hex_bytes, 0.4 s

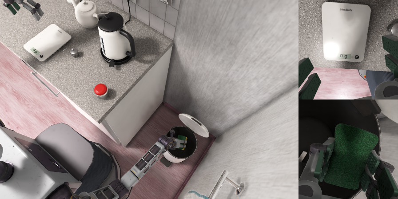R 237 1387 265, 56 82 14, 80 -48 -36, 53. L -555 643 711, 0 100 0, 95 0 -30, 112. Camera 1765, 1 92 40, 100 -1 0

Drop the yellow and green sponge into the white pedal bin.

81E7FD8038008008008AE800801800800800800000
